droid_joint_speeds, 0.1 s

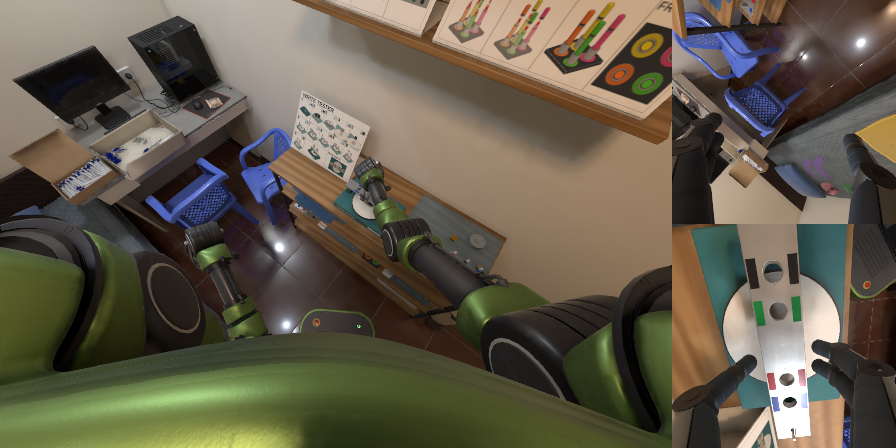R joints -16 36 41 -36 -57 -114, 684 -105 113, -4 0 -100, -81 58 3, 59, tips 0 -39 146, 12 38 147, -12 38 146. L joints 35 -18 124 -26 -106 -32, 327 462 215, 42 39 -82, -90 5 -44, 126, tips 0 75 145, 12 -74 147, -12 -74 147. Torso joints 816. Base. Camera 96 6 981, 44 4 -90, 8 -100 0

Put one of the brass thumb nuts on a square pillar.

[0.22, -0.26, 0.66, 0.06, -0.42, -0.19, 0.68, 0.000, 0.018, -0.005, 0.000, 0.000, 0.000, 0.000, 0.000, 0.000, -0.01, 0.00, 0.00, 0.00, 0.00, 0.00, 0.00, 0.000, 0.000, 0.000, 0.000, 0.000, 0.000, 0.000, 0.000, 0.000, 0.000, 0.000, 0.000, 0.00]
